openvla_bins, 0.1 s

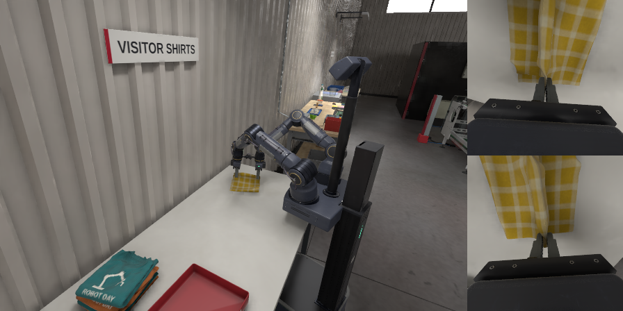R 171 150 1769, -4 93 37, 11 -36 92, 9. L 21 141 1774, -4 93 37, -11 37 -92, 3. Base. Camera 889, 4 -92 -39

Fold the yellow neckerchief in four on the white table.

128 130 130 133 128 127 13 129 129 130 133 128 128 6 128 128 128
